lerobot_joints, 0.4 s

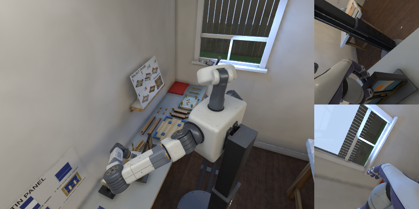R joints 33 15 29 143 -16 -96 102, 445 -498 637, 98 -20 5, -18 -93 -31, 96, tips 15 -12 123, 21 106 124, 4 106 125, -13 107 122, -28 104 102. L joints 56 69 -86 97 117 -70 -142, 385 304 176, 22 -29 -93, 85 53 3, 12, tips 15 -34 124, 24 -61 125, 6 -61 125, -10 -42 56, -22 -42 51. Torso joints 890. Base. Camera -277 668 1245, 60 -52 -61, -69 -72 -6
{"right_j1.pos": 33.5, "right_j2.pos": 14.8, "right_j3.pos": 28.9, "right_j4.pos": 142.7, "right_j5.pos": -15.7, "right_j6.pos": -96.0, "right_j7.pos": 102.0, "right_grip.pos": 100, "right_thumb_x.pos": 14.9, "right_thumb_y.pos": -12.0, "right_thumb_z.pos": 123.1, "right_index_x.pos": 21.1, "right_index_y.pos": 105.6, "right_index_z.pos": 124.2, "right_middle_x.pos": 3.9, "right_middle_y.pos": 106.3, "right_middle_z.pos": 125.3, "right_ring_x.pos": -12.6, "right_ring_y.pos": 106.7, "right_ring_z.pos": 121.6, "right_little_x.pos": -28.1, "right_little_y.pos": 104.4, "right_little_z.pos": 102.2, "left_j1.pos": 56.0, "left_j2.pos": 69.3, "left_j3.pos": -86.5, "left_j4.pos": 97.2, "left_j5.pos": 116.8, "left_j6.pos": -70.2, "left_j7.pos": -142.0, "left_grip.pos": 13, "left_thumb_x.pos": 15.4, "left_thumb_y.pos": -33.6, "left_thumb_z.pos": 124.0, "left_index_x.pos": 23.5, "left_index_y.pos": -60.7, "left_index_z.pos": 125.0, "left_middle_x.pos": 6.5, "left_middle_y.pos": -61.0, "left_middle_z.pos": 124.6, "left_ring_x.pos": -10.0, "left_ring_y.pos": -42.2, "left_ring_z.pos": 55.9, "left_little_x.pos": -21.9, "left_little_y.pos": -41.7, "left_little_z.pos": 50.7, "t1.pos": 889.8, "forward.pos": 0.0, "left.pos": 0.0, "turn_left.pos": 0.0}

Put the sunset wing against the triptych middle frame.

{"right_j1.pos": 33.5, "right_j2.pos": 14.7, "right_j3.pos": 28.7, "right_j4.pos": 142.6, "right_j5.pos": -15.9, "right_j6.pos": -95.9, "right_j7.pos": 102.0, "right_grip.pos": 100, "right_thumb_x.pos": 14.9, "right_thumb_y.pos": -12.0, "right_thumb_z.pos": 123.1, "right_index_x.pos": 21.1, "right_index_y.pos": 105.6, "right_index_z.pos": 124.3, "right_middle_x.pos": 3.9, "right_middle_y.pos": 106.3, "right_middle_z.pos": 125.3, "right_ring_x.pos": -12.6, "right_ring_y.pos": 106.7, "right_ring_z.pos": 121.6, "right_little_x.pos": -28.1, "right_little_y.pos": 104.3, "right_little_z.pos": 102.2, "left_j1.pos": 56.0, "left_j2.pos": 69.0, "left_j3.pos": -86.6, "left_j4.pos": 96.7, "left_j5.pos": 116.8, "left_j6.pos": -70.1, "left_j7.pos": -142.2, "left_grip.pos": 1, "left_thumb_x.pos": 18.3, "left_thumb_y.pos": -55.8, "left_thumb_z.pos": 115.9, "left_index_x.pos": 21.7, "left_index_y.pos": -49.2, "left_index_z.pos": 120.9, "left_middle_x.pos": 6.0, "left_middle_y.pos": -50.7, "left_middle_z.pos": 120.2, "left_ring_x.pos": -10.1, "left_ring_y.pos": -42.8, "left_ring_z.pos": 55.9, "left_little_x.pos": -21.1, "left_little_y.pos": -40.9, "left_little_z.pos": 51.4, "t1.pos": 889.7, "forward.pos": -0.1, "left.pos": 0.1, "turn_left.pos": 0.0}
